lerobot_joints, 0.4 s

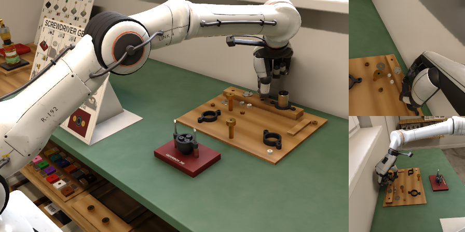R joints 12 54 48 16 67 -81, 859 -51 50, 0 1 -100, 80 60 1, 12, tips 25 42 155, 25 88 157, 9 63 95, -14 58 85, -30 57 77. Torso joints 391. Base. Camera -20 -633 566, 58 65 -49, 71 -70 -8
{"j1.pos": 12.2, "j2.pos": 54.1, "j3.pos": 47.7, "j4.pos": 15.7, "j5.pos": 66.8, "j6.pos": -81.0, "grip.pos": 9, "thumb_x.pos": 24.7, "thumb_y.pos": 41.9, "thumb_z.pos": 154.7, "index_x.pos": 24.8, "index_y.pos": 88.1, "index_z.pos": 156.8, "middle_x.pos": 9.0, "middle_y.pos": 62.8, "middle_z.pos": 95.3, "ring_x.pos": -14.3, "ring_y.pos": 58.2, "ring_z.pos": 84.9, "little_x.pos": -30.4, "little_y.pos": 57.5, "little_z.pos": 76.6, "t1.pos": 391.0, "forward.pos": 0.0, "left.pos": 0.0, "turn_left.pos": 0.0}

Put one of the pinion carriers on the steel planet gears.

{"j1.pos": 12.2, "j2.pos": 54.1, "j3.pos": 46.7, "j4.pos": 14.9, "j5.pos": 67.9, "j6.pos": -80.7, "grip.pos": 0, "thumb_x.pos": 25.0, "thumb_y.pos": 44.8, "thumb_z.pos": 153.4, "index_x.pos": 25.5, "index_y.pos": 85.1, "index_z.pos": 155.5, "middle_x.pos": 9.0, "middle_y.pos": 62.4, "middle_z.pos": 96.2, "ring_x.pos": -14.3, "ring_y.pos": 58.4, "ring_z.pos": 86.0, "little_x.pos": -29.5, "little_y.pos": 57.5, "little_z.pos": 77.6, "t1.pos": 391.0, "forward.pos": 0.0, "left.pos": 0.0, "turn_left.pos": 0.0}
